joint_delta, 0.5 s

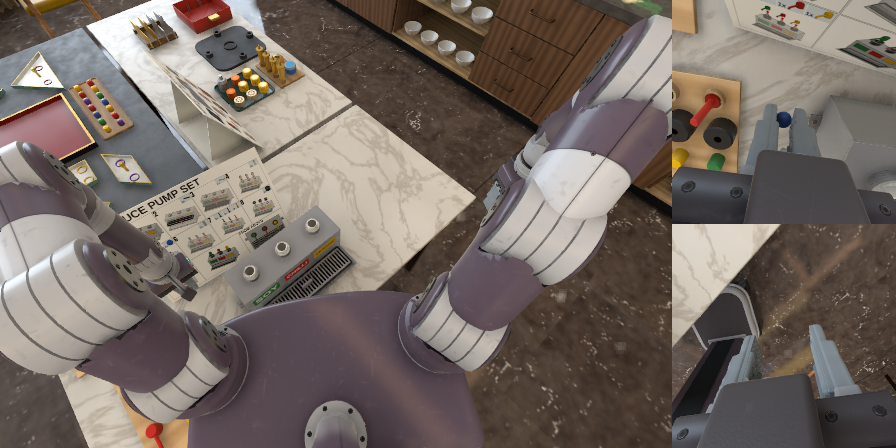R joints 45 32 4 111 0 33 -45, 331 -456 1070, -1 0 -100, 1 -100 0, 48. L joints 33 20 58 99 -6 3 6, 284 333 917, -1 0 -100, 54 -84 -1, 15. Torso joints 837. Base. Camera 6 -9 1694, 46 -7 -89, -15 -99 0

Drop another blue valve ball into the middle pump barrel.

R500503499500501499499500 L187412498540550551762498 T501 B500500500
